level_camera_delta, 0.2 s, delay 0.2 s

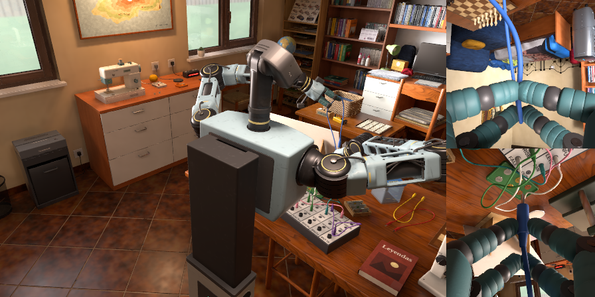R 453 676 1124, -11 76 63, -99 -11 -4, 5, tips 19 -8 131, 19 13 131, -19 5 130, -19 -5 130. L 445 442 1223, 87 50 3, -4 0 100, 0, tips 19 4 109, 19 -7 110, -19 -6 129, -19 7 129. Base. Camera 1730, 0 47 88, 100 0 0

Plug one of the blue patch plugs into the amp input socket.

R504501499500500500495t500515493i500475487m500480488r500520488 L505501498500500500500t500486488i500521478m500503499r500496499 B500501500
